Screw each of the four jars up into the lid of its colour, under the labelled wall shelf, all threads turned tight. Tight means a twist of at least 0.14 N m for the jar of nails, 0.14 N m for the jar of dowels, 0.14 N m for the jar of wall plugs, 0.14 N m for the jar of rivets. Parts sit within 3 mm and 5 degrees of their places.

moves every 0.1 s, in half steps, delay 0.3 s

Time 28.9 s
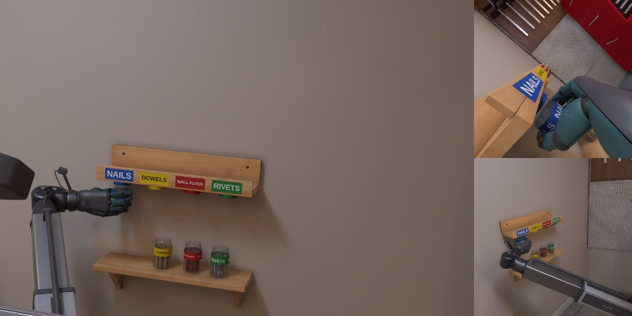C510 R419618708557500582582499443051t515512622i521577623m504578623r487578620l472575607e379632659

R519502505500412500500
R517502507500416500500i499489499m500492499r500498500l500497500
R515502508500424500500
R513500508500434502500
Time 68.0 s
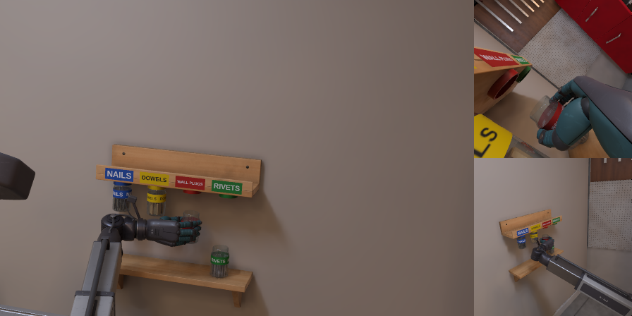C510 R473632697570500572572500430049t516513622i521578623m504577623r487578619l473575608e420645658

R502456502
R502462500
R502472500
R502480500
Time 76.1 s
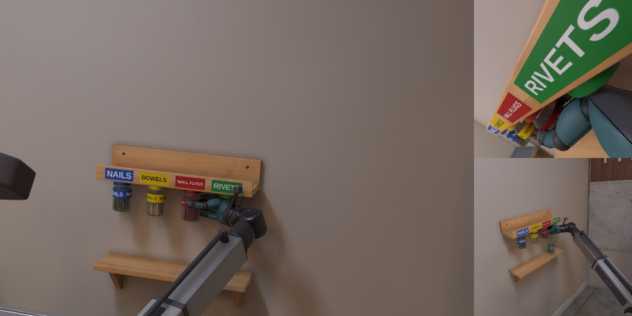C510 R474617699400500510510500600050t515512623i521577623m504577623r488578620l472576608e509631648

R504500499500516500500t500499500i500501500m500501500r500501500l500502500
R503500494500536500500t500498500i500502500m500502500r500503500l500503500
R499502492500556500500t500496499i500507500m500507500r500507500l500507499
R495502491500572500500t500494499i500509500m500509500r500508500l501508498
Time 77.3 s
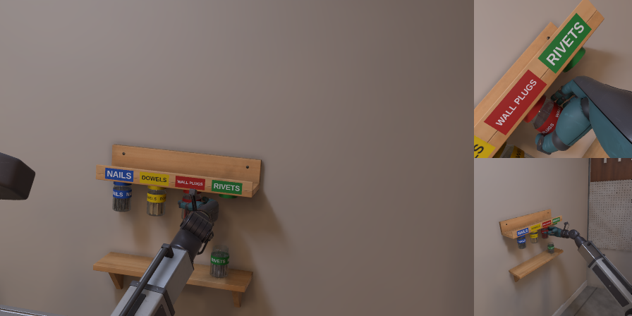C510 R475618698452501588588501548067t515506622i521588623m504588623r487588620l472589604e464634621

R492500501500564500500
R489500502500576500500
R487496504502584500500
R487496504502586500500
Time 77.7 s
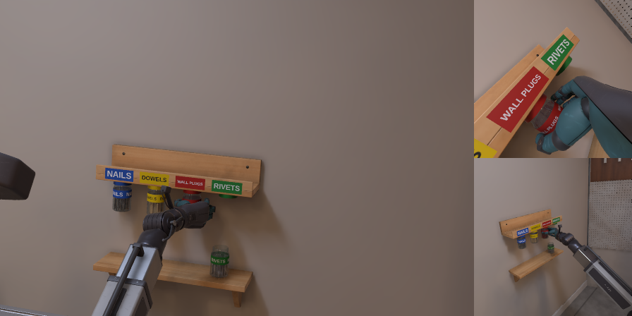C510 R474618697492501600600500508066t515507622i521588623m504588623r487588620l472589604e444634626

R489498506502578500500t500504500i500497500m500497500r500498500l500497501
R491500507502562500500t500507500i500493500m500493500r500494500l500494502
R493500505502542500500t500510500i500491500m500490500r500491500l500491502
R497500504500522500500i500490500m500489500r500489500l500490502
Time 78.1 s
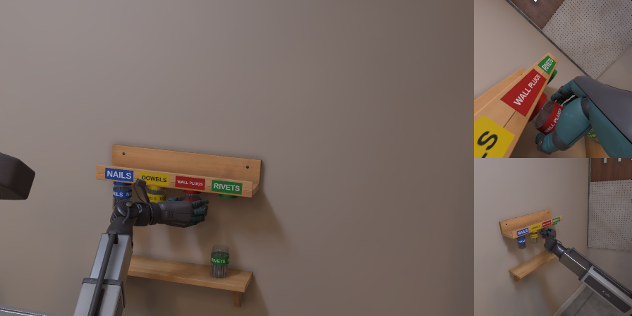C510 R474618697549501587587500451066t515507622i521588623m504588623r487588620l472589604e424633648

R502500502t500497500i500489500m500489500r500489500l500490502
Rt500500499i500499500m500500499r500495500l500497501
R504500501500492500500t501510499i500498500m500500499r500499500
R506500503500474500500t501520497i500496499m500500499r500498499
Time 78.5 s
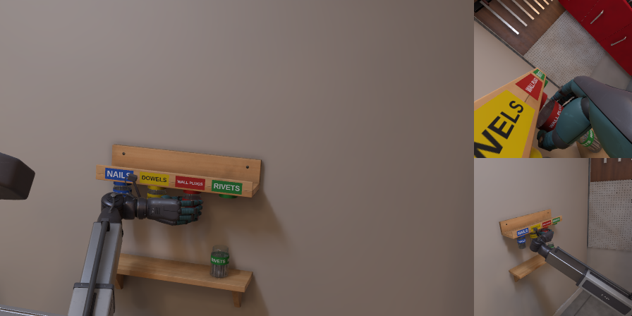C510 R473617697569500572572500431052t515512622i521579623m504579623r487579620l472578607e420632658

R512500500500454500500t501520497i500493499m500496499r500498499
R516500499500434502500t501521496i500488499m500491499l500499500
R518502499500422502500r501497500l501496500
R520502501500416502500
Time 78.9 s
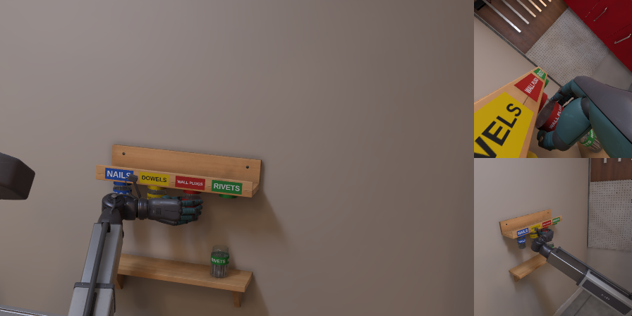C510 R473617697560500580580500440050t515513622i521579623m504579623r487579620l472577607e424633649

R518502503500418500500
R515502504500430500500i499490499m500493499l500499500
R513500506500440500500
R513500506500444500500
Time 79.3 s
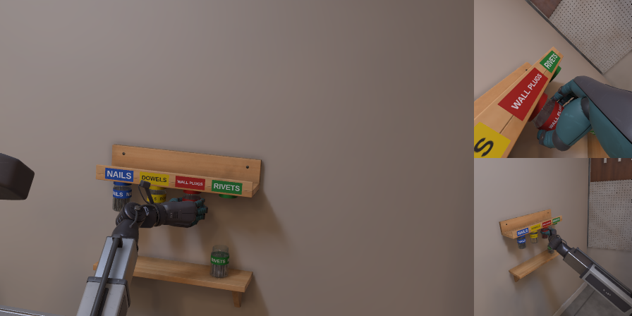C510 R474618697507501600600501493050t515512623i521577623m504577623r488578620l473575607e444634627

R513502508500444502500
R511500510500442502500
R511500510500440500500
R510502514500428500500
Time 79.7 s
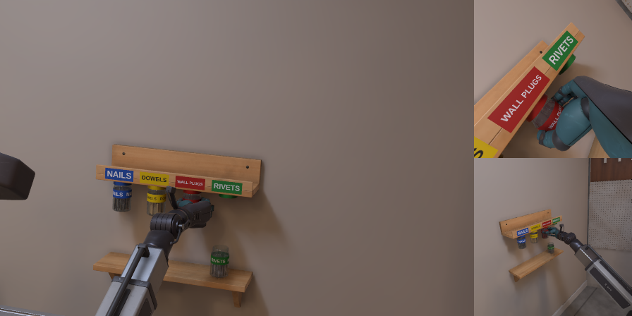C510 R474617698463501593593500537050t516512623i521577623m504577623r488578620l473575607e463634621

R510500516500416500500
R507498517500414500500
R505498517500416500500
R504500513500430500500
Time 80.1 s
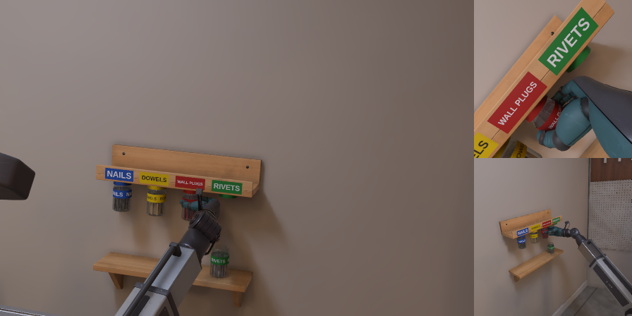C510 R474617698424501565565501576050t515512623i521577623m504577623r488578620l473575607e488633628

R504500511500448500500
R503500507500470500500
hold
hold
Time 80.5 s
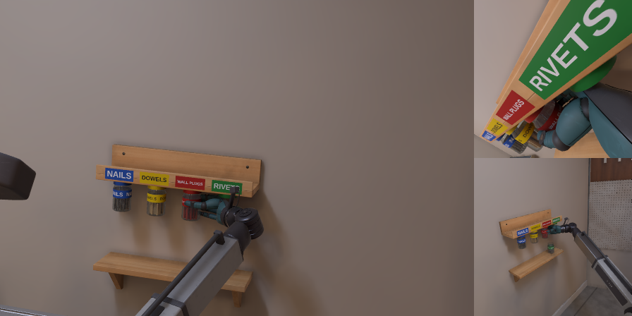C510 R474617699401500515515500599050t515512623i521577623m504577623r488578620l472575607e508631647

R502500502500498500500t501516497i500492499m500495499l500498500
Rt500505500i500497500m500498500r500499500l500499500
Rt500499500i500501500m500501500r500501500l500501500
R502500500500502500500
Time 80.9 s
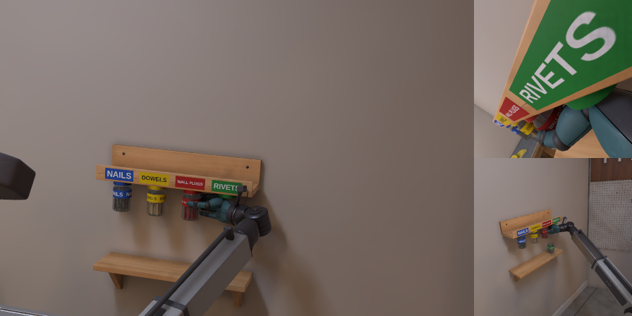C510 R474617699400500507507500600050t515512623i521577623m504577623r488578620l472575607e510631649

R503500496500518500500i500501500m500501500r500502500l500502500
R501500494500538502500t500499500i500501500m500501500l500502500
R497500491498560502500t500497500i500503500m500503500r500504500l500504500
R495500491498576500500t500495499i500507500m500508500r500507500l500507499
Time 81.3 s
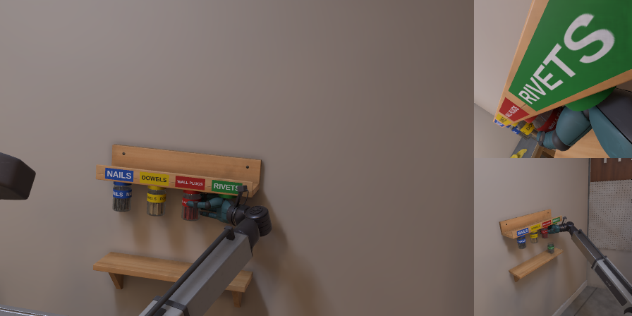C510 R475617699400500509509500600053t515510623i521578623m504579623r488579620l472576607e509631647

R494502489500586500500t500494499i500509500m500509500r500508500l500509498
R492502489500588500500t500497499l500508498
R492500489500576500500t500501500l500507498
R493498491502566500500l500504499
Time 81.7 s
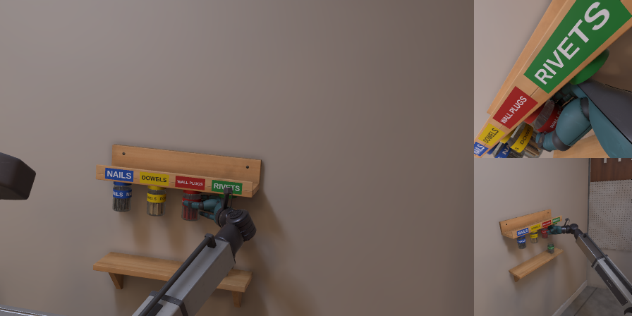C510 R475617699415501553553501585062t515506623i521583623m504584623r488584620l472581607e488633628

R493498495500560500500
R490498498500558500500t500501500
R490498498500558500500
R492498499502558500500
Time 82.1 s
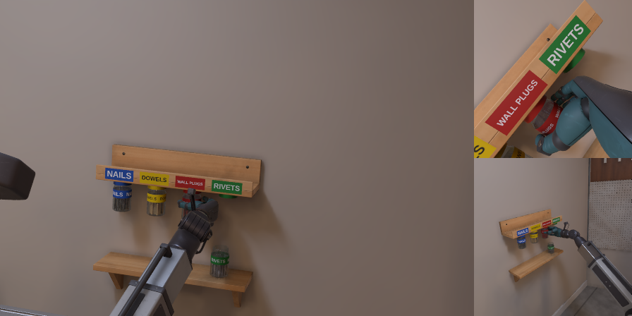C510 R475618698454501589589501546067t515506622i521588623m504588623r488588620l472589604e463634621

R492500501500566500500
R489500502500578500500
R487496504502584500500
R487496506502584500500r500501500
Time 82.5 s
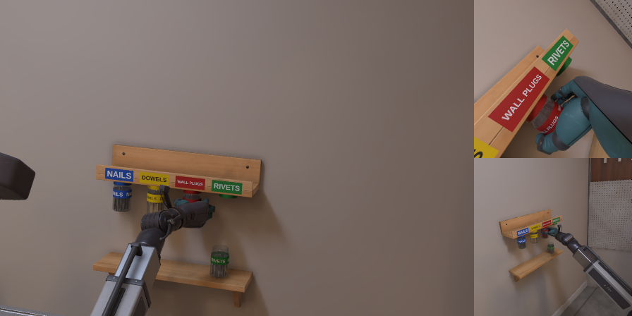C510 R474618697495501600600500505067t515507622i521588623m504589623r488588620l472589604e443634627

R489498506502574500500t500504500i500497500m500496500r500497500l500497501
R491500507502560500500t500508500i500493500m500493500r500494500l500494502
R495500503502538500500t500511500i500490500m500490500r500490500l500491503
R500500502500518500500t500505500i500489500m500489499r500489500l500490502
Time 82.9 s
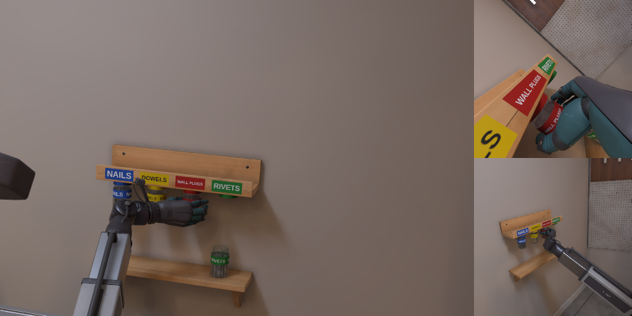C510 R474617697551501586586500449067t515507622i521588623m504589623r488589620l472589604e424632649

Rt500496500i500489500m500489500r500489500l500489502
Rt500498500i501500500m500499500r500499500l500496501
R504500503500492500500t501508499i500499500m500499499r500499499l500498500
R506500503500478500500t501519498i500496500m500499499r500498499
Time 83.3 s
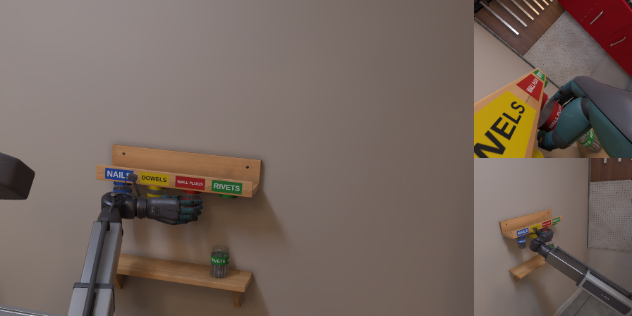C510 R473617697569500572572500431052t515511622i521578623m504578623r488578620l472579607e420632658

R508500499500464500500t501522496i499492499m501496498r500498499
R512500498500450500500t501519496i500491499m501495499r500498500
R514500498500442502500t502522495i500487498m500490498l501494501
R514502498500438502500m500490499l501493501
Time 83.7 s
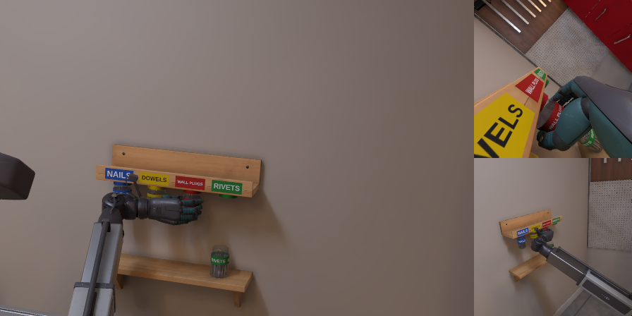C510 R473617697561500579579500439051t515512623i521578623m504578623r487578619l472576607e423632651

R514502500500434500500l501494500
R514502502500434500500t501522495m500492499l500499500
R514502504500436502500
R514500504500440502500t500522495l500496500
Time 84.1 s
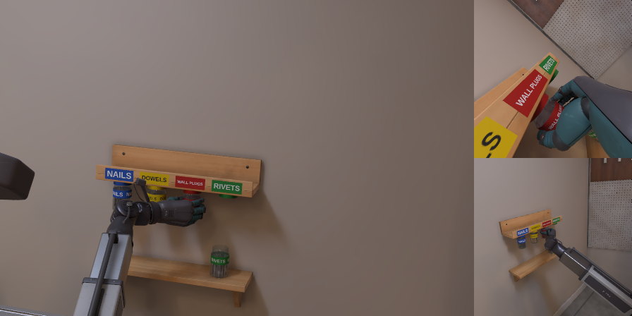C510 R474617697523501597597500477049t516512623i521577623m504577623r487578619l472574608e437634632

R513500506500442502500
R511500506500442502500
R511502508500442500500
R511502510500438500500
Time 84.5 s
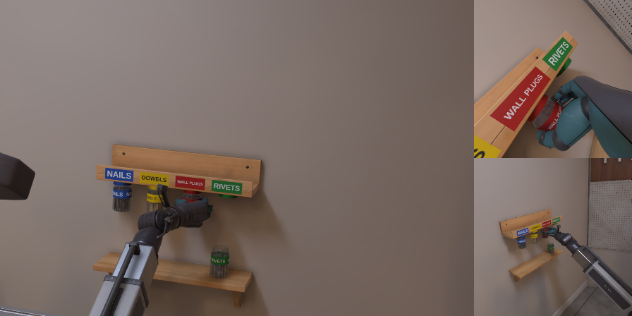C510 R474617698477501597597500523050t515512623i522576623m504577623r487578620l472574608e456634622

R511500510500436502500
R508500511500434502500
R508500511500432500500
R506500511500434500500
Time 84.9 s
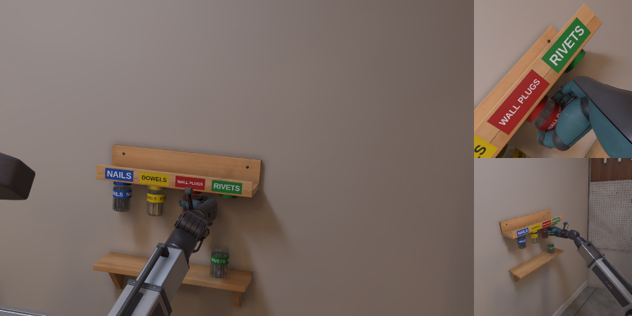C510 R474617698438501578578500562050t515512623i522576623m504577623r487578620l472574607e478633623

R504500511502440502500
R505500509500448502500t500523495i499490499r501498500l500499500
R508500503500462500500r500497500l500498500
R508500501500476502500
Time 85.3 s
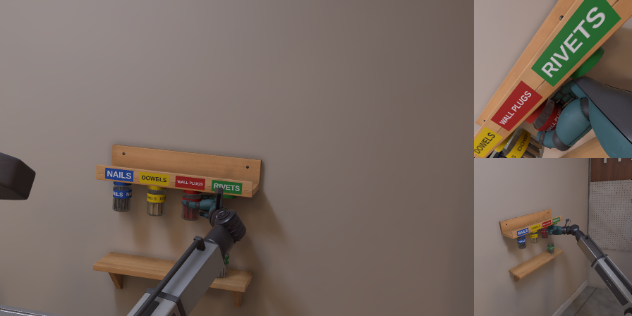C510 R474617699410501543543500590049t515511623i521575623m504576623r487577619l472573607e498632636

R510500500
hold
hold
R506500499t500516497i500494499m501496499l500498500
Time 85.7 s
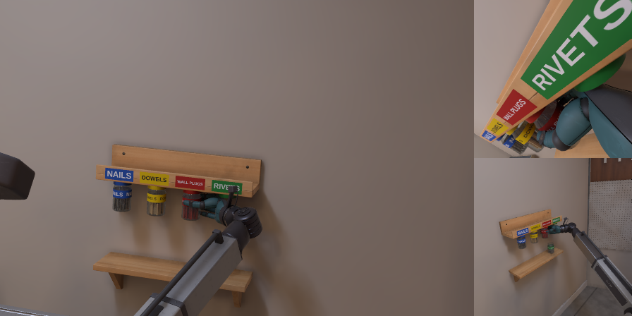C510 R473617699403501523523500597049t515511623i521575623m504575623r488576620l472574607e504631642

R502500502500498500500t500505500i500498500m500499500r500499500l500499500
Rt500499500i500501500m500501500r500501500l500501500
R506502499
R519506495498502502500t500500499i500501500m500501500r500502500l500501500
R534512487498510502500t500499500i500501500m500501500l500501500
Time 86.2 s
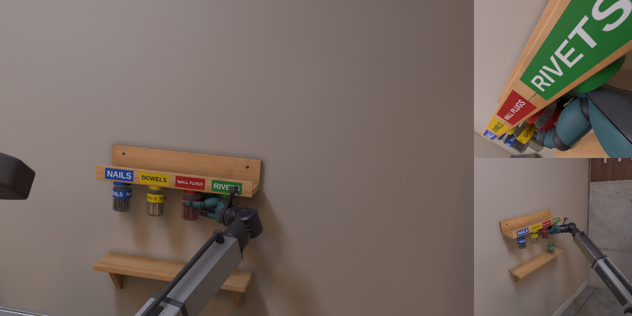C510 R473617700403501524524500597050t515510623i521576623m504576623r487576620l472574607e503631642

R542522478500526500500t500497500i500503500m500503500r500504500l500504500
R541530470500544500500t500496499i500507500m500508499r500507500l501506499
R533536469500556500500t500496499i500510500m500511499r500510500l500511497
R523538471500560500500t500496499i500511500m500511500r500511500l501509497
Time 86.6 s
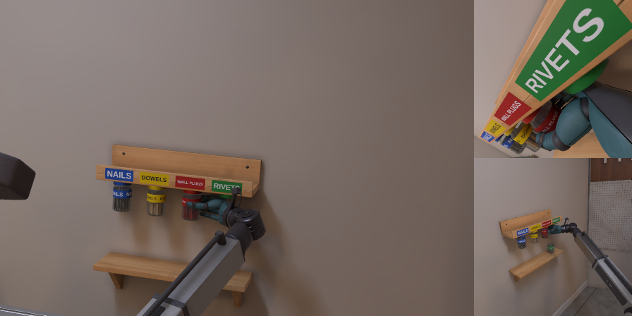C510 R478619698404500529529501596054t515509623i521578623m504578623r487578620l472576607e505633636

R512538476500560500500t500498500r500507500l500508498
R508538477500560500500l499506498
R505542479500562500500
R505542483500562502500t500501500
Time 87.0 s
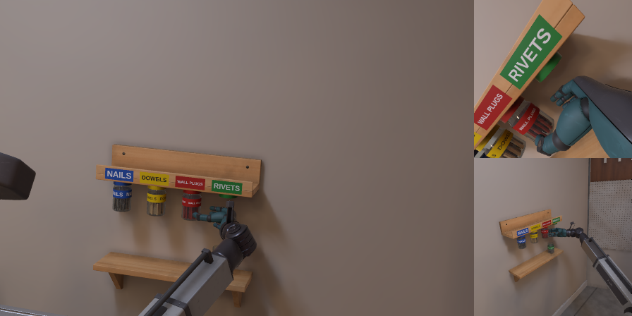C510 R485626693423500564564500577071t515504622i521589623m504589623r487590620l473587605e491642619

R500540486500558500500
R500536488500552500500
R499538492500548500500
R499540494500548500500
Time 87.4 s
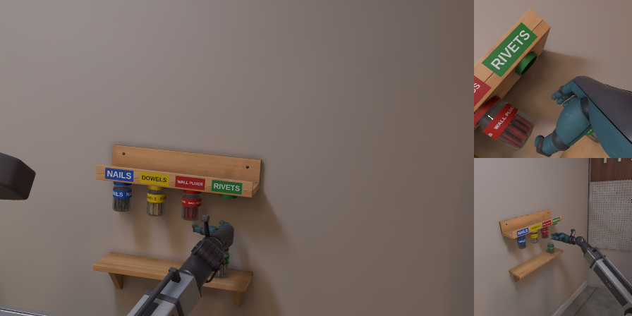C510 R488635689459500591591501541073t515504622i521591622m504591623r487591620l472592603e471651612

R499542496500548500500
R501548496500550500500
R500554498500554500500
R500550500502548500500
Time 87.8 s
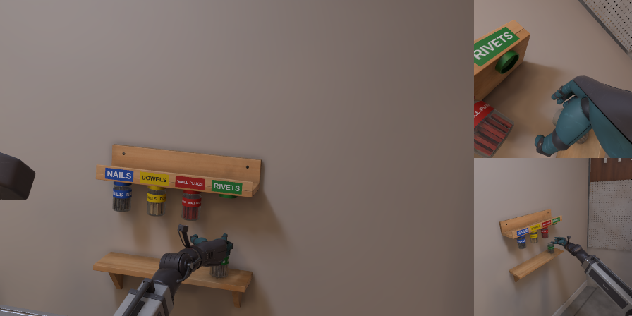C510 R490643687493501600600501507072t515504622i521591622m504591623r487591620l472592603e456658615

R500544502502540500500
R499536504500530500500
R499528504500522500500
R500516502500512500500
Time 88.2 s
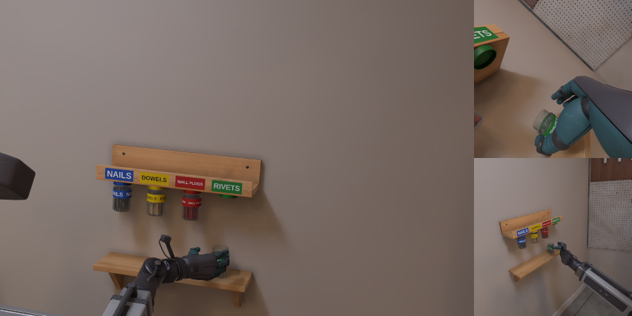C510 R491654686528500596596500472072t515504622i521591622m504591623r487591620l472592603e445666624

hold
R502502502
hold
R503500505
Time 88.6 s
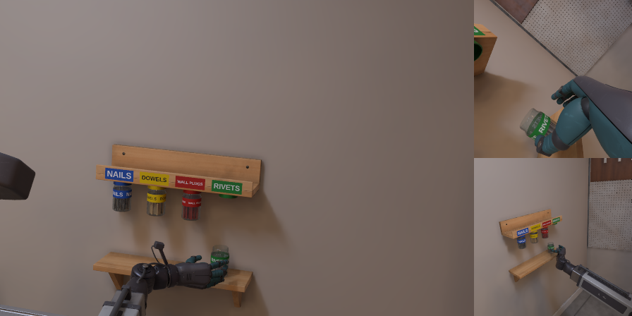C510 R491659686541500591591500459072t515504622i521591622m504591623r487591620l472592603e442669628

R508500513
R514500528
R520504542
R522506550
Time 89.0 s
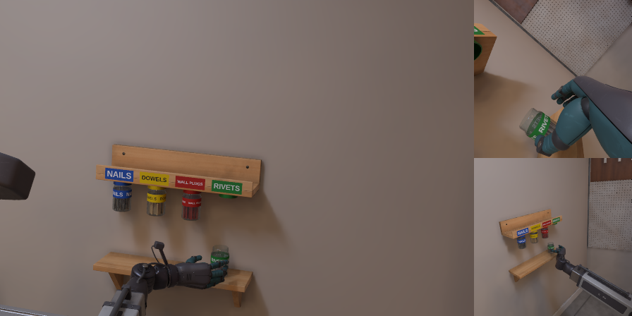C510 R492659687541500591591500459072t515504622i521591622m504591623r487591620l472592603e443669629

R519504546
R516502537t500502500i500498501m500499500r500499500l500499501
R512502524t500505500i500495501m500495500r500496500l500496502
R508502515t500509500i500492501m500492500r500493500l500493502
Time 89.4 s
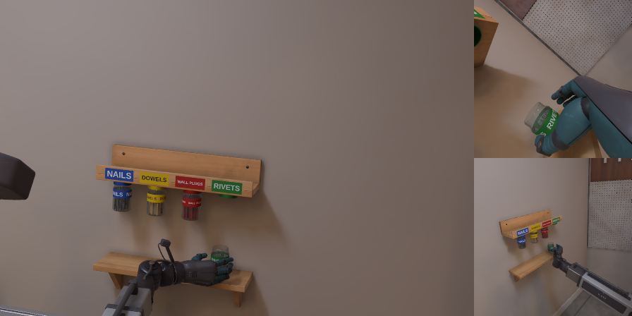C510 R496660697541500591591500459072t515504622i521591622m504591623r487591620l472592603e446669639

R505502507t500511500i500490500m500490500r500490500l501491503
Ri500491500m500489500r500489500l501490502
Rt500496500i500492500m500489500r500489500
Ri500502500m500498500r500495500l500496501
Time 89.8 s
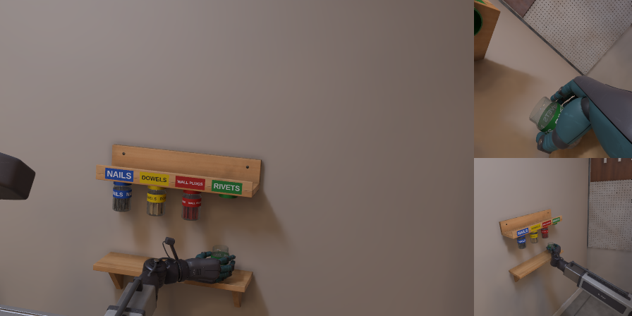C510 R497660700541500591591500459057t515512622i521583623m504584623r487585620l472585605e448669642

Rt500505499i500501500r500499499
Rt501515499i500497500m501499499r500499499
Rt501520497i500492499m501496498r500497499
Rr501497500
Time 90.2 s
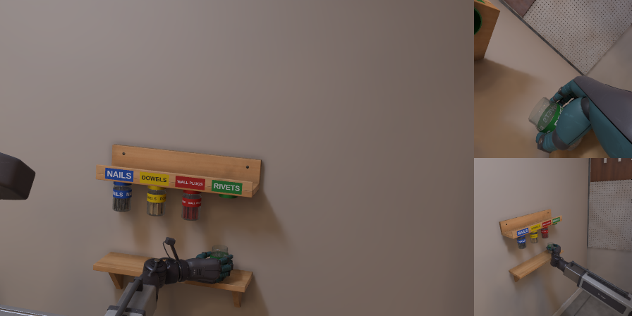C510 R497660700541500591591500459055t515509622i521580623m504578623r487577620l473578607e448670642

Rt500520496i500488499m500490498l500497500
Rr500496500l500495501
R502492500500502500500t499519496
R502476498500504500500
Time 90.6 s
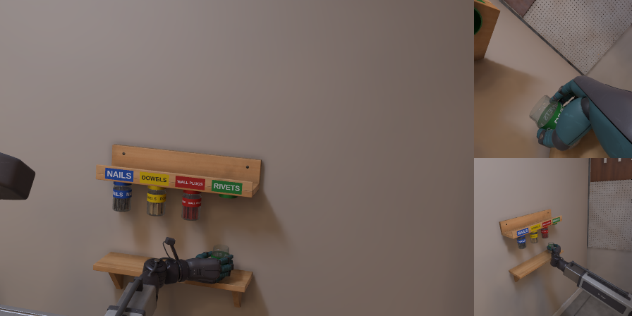C510 R497660700541500591591500459050t517514622i521579623m504579623r488578619l473578607e448669642

R503456492500510500500t499520496r501496499l500499500
R504440485500518500500
R505432481500526500500
R506432477500530500500
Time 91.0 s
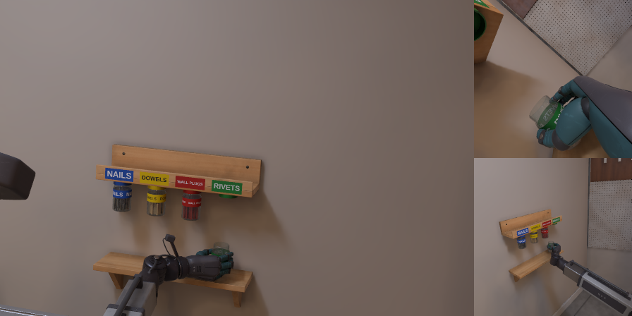C510 R498655699544500590590500456050t517513622i521578623m504578623r487577619l473574608e447665643

R505440479500528500500
R505446481502524500500
R504456486502520500500
R506468491500514500500r500497500l501501500
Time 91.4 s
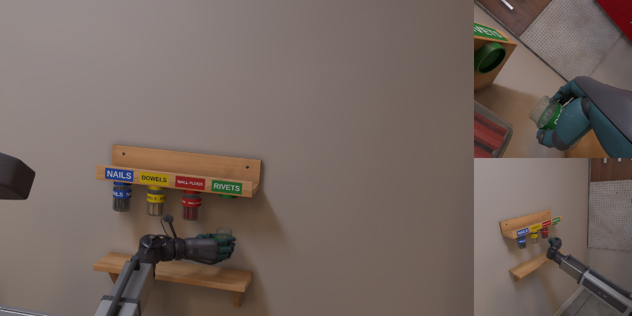C510 R499641694561501579579500439050t516513623i521578623m504577623r488577619l473574608e444653648

R505480495500508500500
hold
Rt498521496l499499500
hold
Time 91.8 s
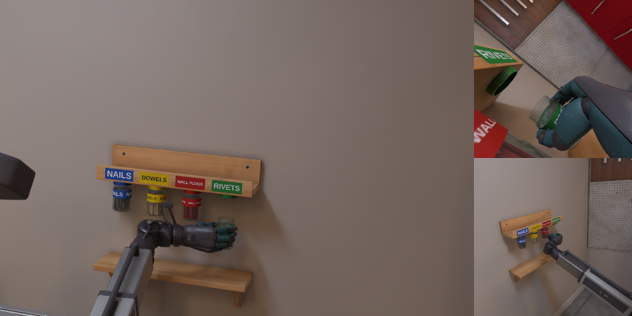C510 R500634691569501572572501431050t516513623i521578623m504578623r487577619l473575608e443646652

hold
R502484502498502500500t499521495l500497500
R502466502
R500454502498500500500
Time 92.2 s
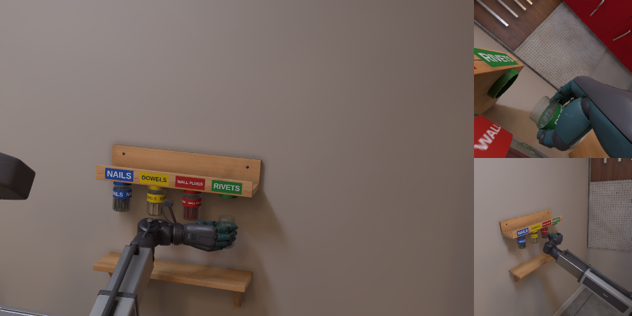C510 R500633691569500572572501431050t515513623i521578623m504578623r487577619l472575607e443646652

R500452502496500499500l501499500
R502456502
R502462500
R502472500
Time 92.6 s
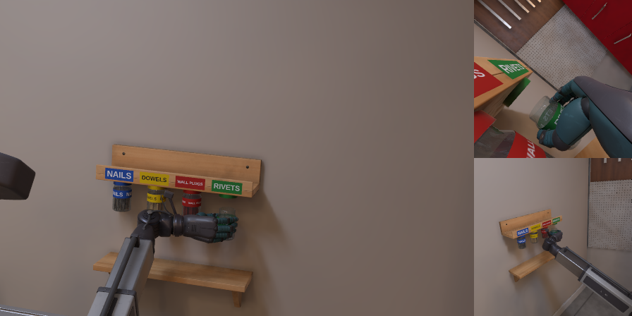C510 R500625692570502572572499430050t516513623i521578623m504578623r487577619l473574607e443638653

R502482500
R502486500
R502490500
R502494500
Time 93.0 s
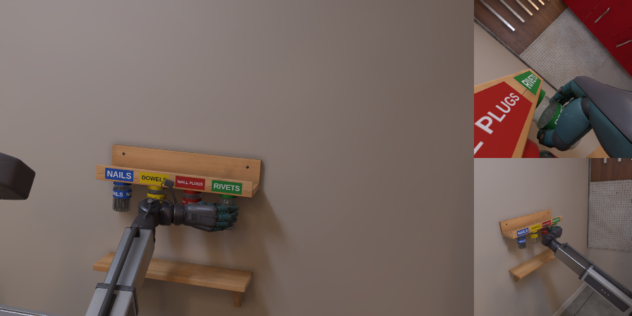C510 R500618692570502571572498430050t516513623i521578623m504578623r487577619l473575607e443633653

R502496500
hold
R502498500500496500500
R502498498500486500500
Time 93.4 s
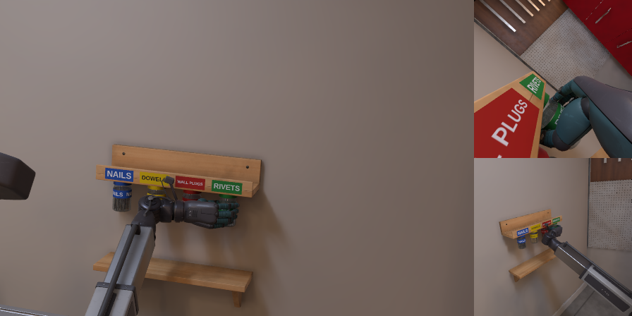C510 R500617692570502571571498430050t515513623i521578623m504578623r487578619l473575607e443631653

R504498499500474500500
R509500497500458500500
R509500497500446500500
R511500498500440500500
R512502498500438500500t501520496m500491499
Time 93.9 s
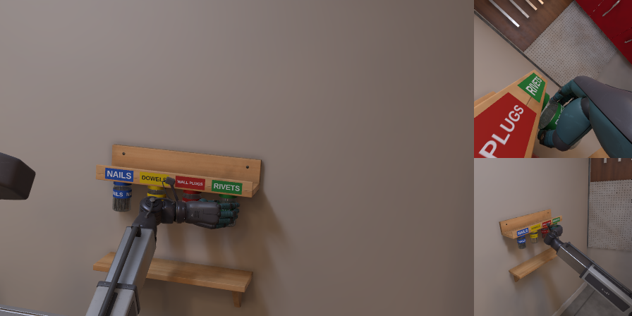C510 R500617692559502580580498441049t515513622i521578623m504578623r487578619l473575607e447632644

R512502500500436500500
R512502500500436500500
R512502502500440500500
R512502502500442502500
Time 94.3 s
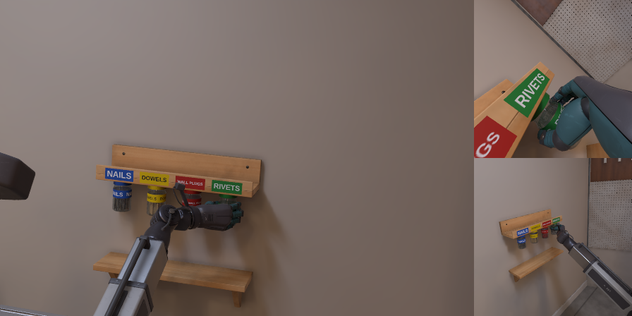C510 R501617692518502598598498482050t515513623i521578623m504578623r487578619l473575607e461633626

R512504504500444502500
R511504506500442500500
R511504506498438500500
R511504508498434500500
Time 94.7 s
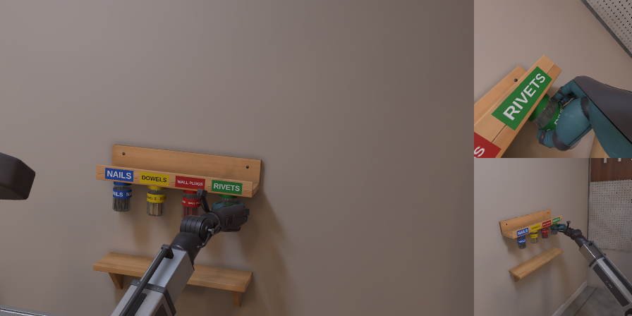C510 R501617692475502597597499525050t515513623i521578623m504578624r487578619l473575607e479634618

R511504508500432500500
R509504507500434500500
R509504507498436500500
R509504509498438500500
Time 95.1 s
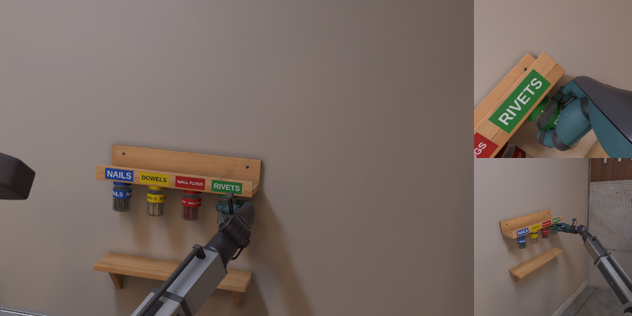C510 R501617693435502576576498565050t516513623i521577623m504577624r488577619l473574607e503633620

R507504507498446500500
R507506505498458500500
R506504503498472500500
hold
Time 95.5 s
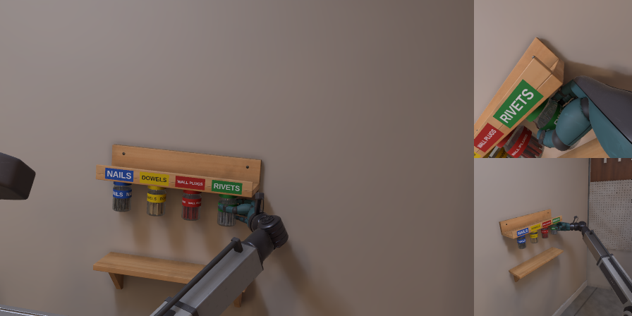C510 R501617693408502540540498592050t516513623i521578623m504577624r488577619l473574607e523631632

hold
R504504499498498500500t500520496i499490499l500498500
R504502501498496500500t500510498i500495499m500496499r500498500l500499500
R504500501t500499500i501500500m500501500r500501500l500501500
